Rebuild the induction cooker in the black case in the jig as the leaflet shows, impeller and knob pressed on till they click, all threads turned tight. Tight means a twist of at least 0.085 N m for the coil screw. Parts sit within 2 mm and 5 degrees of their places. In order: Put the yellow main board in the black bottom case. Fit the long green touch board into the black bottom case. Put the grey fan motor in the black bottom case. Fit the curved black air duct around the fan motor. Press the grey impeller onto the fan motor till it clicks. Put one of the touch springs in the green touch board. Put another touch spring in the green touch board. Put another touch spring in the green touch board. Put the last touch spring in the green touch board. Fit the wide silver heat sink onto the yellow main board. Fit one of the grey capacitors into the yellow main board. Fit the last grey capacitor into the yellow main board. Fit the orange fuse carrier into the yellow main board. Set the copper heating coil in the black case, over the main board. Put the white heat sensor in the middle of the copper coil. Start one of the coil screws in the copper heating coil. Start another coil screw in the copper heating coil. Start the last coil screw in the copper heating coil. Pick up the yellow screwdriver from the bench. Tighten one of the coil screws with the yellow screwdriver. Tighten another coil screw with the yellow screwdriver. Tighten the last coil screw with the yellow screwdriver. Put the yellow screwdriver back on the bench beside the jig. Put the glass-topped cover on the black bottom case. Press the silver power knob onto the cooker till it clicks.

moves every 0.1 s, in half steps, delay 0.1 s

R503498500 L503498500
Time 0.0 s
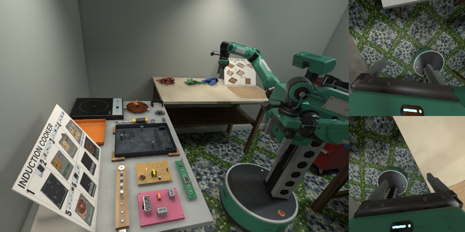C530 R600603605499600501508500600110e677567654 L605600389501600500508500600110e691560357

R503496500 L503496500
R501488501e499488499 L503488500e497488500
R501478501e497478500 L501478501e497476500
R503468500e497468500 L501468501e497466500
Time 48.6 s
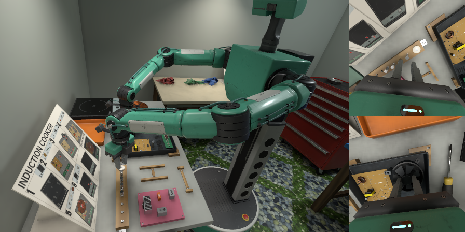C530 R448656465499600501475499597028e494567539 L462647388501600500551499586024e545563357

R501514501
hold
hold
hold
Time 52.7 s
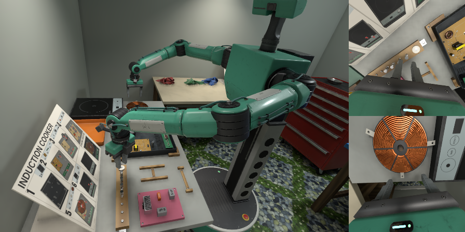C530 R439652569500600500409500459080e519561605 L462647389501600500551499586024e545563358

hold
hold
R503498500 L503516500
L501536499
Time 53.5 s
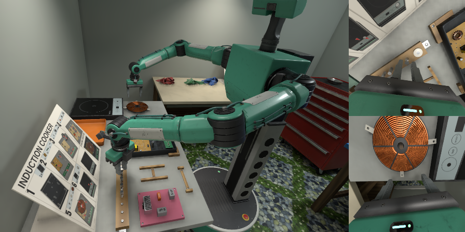C530 R439652569499600501409500459080e519561605 L462657388501600500551499586024e544569360

L503514500
hold
hold
L503496497500500500476
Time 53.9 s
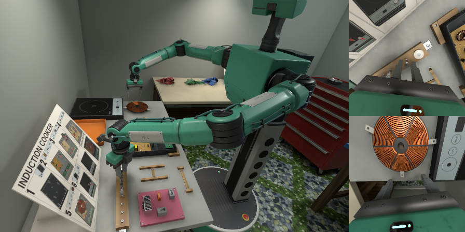C530 R439652569499600501409500459080e519561605 L462659388501600500551499586024e544571360

hold
L501498499
hold
L503494500
L503468500
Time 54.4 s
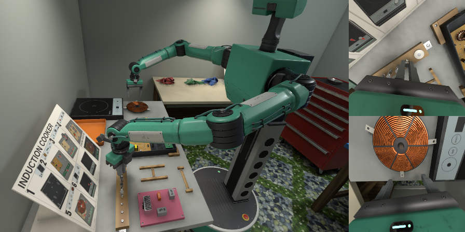C530 R439652569499600501409500459080e519561605 L462659388501600500551499586011e544570360

L506438503500498500500e499468493
L517426526500492500500e502456490
L530432551500486500500e503458492
L540458575500480500500e500470500
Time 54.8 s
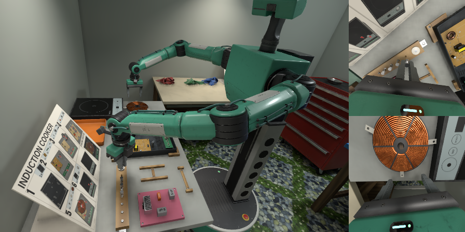C530 R439652569499600501409500459080e519561605 L464647392501600500547500588011e545561357

L547484591501476499500e493486510
L550498597501474499500e488494517
L547500594501474499500e484500521
L547498594500474500500e481496527
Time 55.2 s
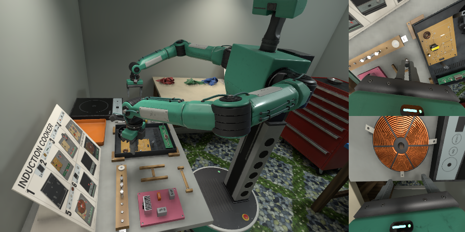C530 R439652569499600501409500459080e518561604 L473643412501600500530500595011e543558359

L551500595500474500500
L548494595501476501500
L553502594501474499500
Re493504493 L548500593501474499500e474500542
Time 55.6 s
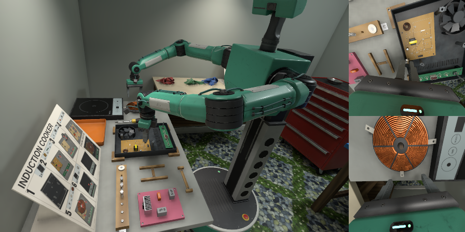C530 R439652569499600501409500459080e519561604 L484643433501600500511500599011e539558366

L548498595500474500500
L548496593500476500500
L551498595501476501500
L550504594501474501500e475510558
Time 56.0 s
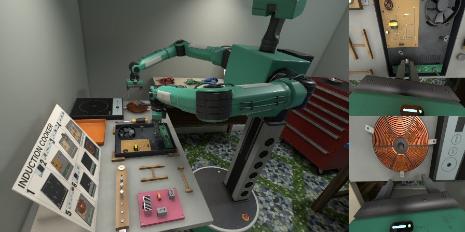C530 R439652569499600501409500459080e519561605 L494643454501600500492500600011e533558377

L548508590501474499500e475510563
L533520563501482499500e482514551
L521532538500490500500e490526535
L510522516501496501500e496518516
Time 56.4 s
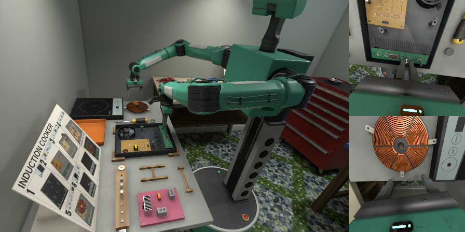C530 R439652569499600501409500459080e518561604 L503646471501600500476500597011e529561388

Le498512507
hold
hold
hold
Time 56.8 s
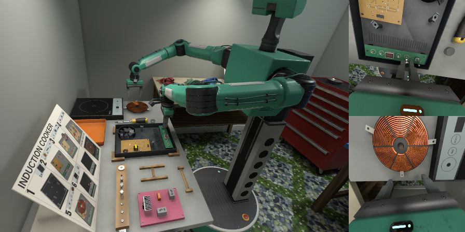C530 R439652569499600501409500459080e518561604 L503648472501600500475500597011e529562388

hold
L503514497
L501526496
L501522499
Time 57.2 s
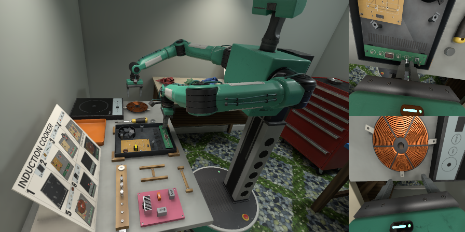C530 R439652569499600501409500459080e518561604 L503651472501600500475500597011e529564388

L501510499
L501512499
L503516497
L504512499
